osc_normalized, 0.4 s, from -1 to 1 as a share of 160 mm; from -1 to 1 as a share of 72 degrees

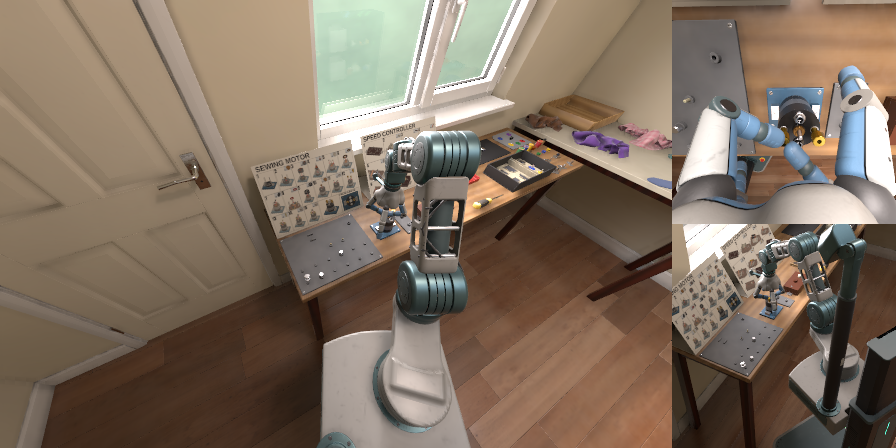R 611 -37 827, 0 0 -100, -33 -94 0, 6, tips 0 -12 127, 98 0 156, 0 13 127, -98 0 156. Base. Head -1 50. Camera 17 162 1497, 64 -1 -77, -1 -100 0

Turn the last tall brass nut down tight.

[0.007, -0.002, 0.014, 0.000, 0.000, 0.000, 1.00, 0.000, 0.000, 0.000, 0.000, 0.000, 0.000, 0.000, 0.000, 0.000, 0.000, 0.000, 0.000, 0.000, 0.000, 0.000, 0.000, 0.000]
